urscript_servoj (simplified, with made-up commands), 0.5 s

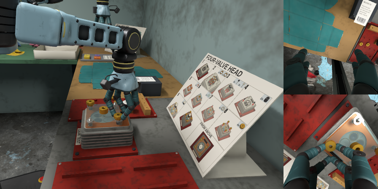R joints 23 89 -34 112 -95 80 82, 390 -422 916, 0 0 -100, -50 86 0, 19, tips 19 -18 130, 19 17 130, -19 5 130, -19 -5 130. L joints 104 32 -90 83 -79 99 -37, 518 134 1090, 0 0 -100, 0 -100 0, 112, tips 19 66 131, 19 -66 131, -19 -66 131, -19 66 131. Torso joints 712. Base. Camera 155 -934 1213, 47 80 -38, 87 -48 7
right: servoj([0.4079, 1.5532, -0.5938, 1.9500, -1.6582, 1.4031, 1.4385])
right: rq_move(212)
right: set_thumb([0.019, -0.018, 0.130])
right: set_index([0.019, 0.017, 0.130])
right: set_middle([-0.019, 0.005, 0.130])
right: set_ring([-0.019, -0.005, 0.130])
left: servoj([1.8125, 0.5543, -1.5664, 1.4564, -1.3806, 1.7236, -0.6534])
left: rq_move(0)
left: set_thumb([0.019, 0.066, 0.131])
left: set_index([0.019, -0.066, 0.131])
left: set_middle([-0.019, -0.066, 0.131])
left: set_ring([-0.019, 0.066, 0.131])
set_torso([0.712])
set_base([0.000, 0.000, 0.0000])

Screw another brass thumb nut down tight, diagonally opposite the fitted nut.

right: servoj([0.4044, 1.5581, -0.5874, 1.9199, -1.6513, 1.4024, 2.0268])
right: rq_move(245)
right: set_thumb([0.019, 0.009, 0.117])
right: set_index([0.019, -0.021, 0.107])
right: set_middle([-0.019, -0.029, 0.103])
right: set_ring([-0.019, 0.029, 0.103])
left: servoj([1.8123, 0.5570, -1.5662, 1.4588, -1.3805, 1.7232, -0.6537])
set_base([0.000, 0.000, 0.0002])
